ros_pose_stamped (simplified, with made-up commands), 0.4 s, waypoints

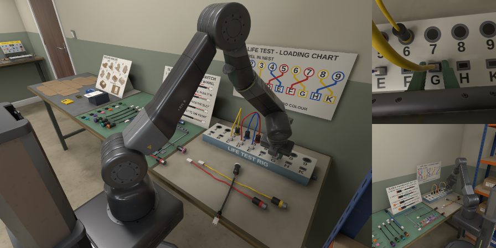R 592 -277 68, 52 3 -85, 1 -100 -3, 27. Base. Camera -144 -414 605, 65 56 -51, 65 -76 -2
pose: {position: {x: 0.5925, y: -0.2774, z: 0.0675}, orientation: {x: -0.963, y: 0.001, z: -0.270, w: 0.014}}
gripper: {position: 0.0270}
base: {forward: 0.0000, left: 0.0000, turn_left: 0.000}

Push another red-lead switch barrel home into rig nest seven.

pose: {position: {x: 0.5398, y: -0.2717, z: 0.1295}, orientation: {x: -0.964, y: -0.006, z: -0.264, w: 0.017}}
gripper: {position: 0.0350}
